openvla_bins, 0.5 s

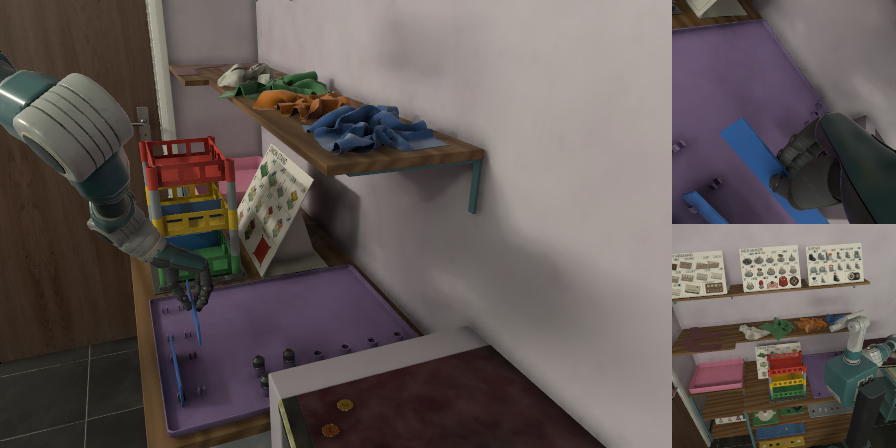R -281 153 1017, 10 96 27, 83 -23 51, 0, tips 16 39 124, 21 55 126, 4 52 126, -13 49 122, -28 49 109. Base. Camera 679, 1 -92 -38

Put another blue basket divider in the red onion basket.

119 44 163 140 81 101 0 127 128 128 128 128 128 128 128 128 128 128 128 128 128 128 128 128 128
